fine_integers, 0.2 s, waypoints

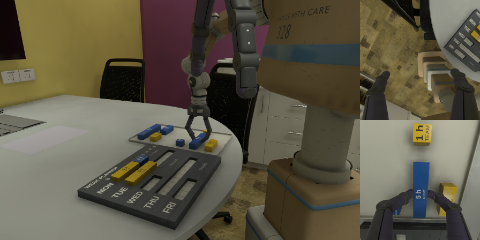R 186 -442 30, 0 1 -100, -78 62 1, 24, tips 0 -20 146, 0 21 146. L 358 197 369, 0 0 -100, 0 -100 0, 126, tips 0 75 146, 0 -74 147. Base. Camera 454 455 399, -20 -93 -30, -98 21 -1
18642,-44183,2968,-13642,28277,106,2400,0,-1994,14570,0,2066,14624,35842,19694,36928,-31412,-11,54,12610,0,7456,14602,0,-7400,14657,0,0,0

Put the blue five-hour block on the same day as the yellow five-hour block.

18686,-44135,4212,-13639,28275,104,948,0,-232,13886,0,-479,13568,35827,19703,36932,-31424,-12,37,12610,0,7456,14602,0,-7400,14657,1,1,-1
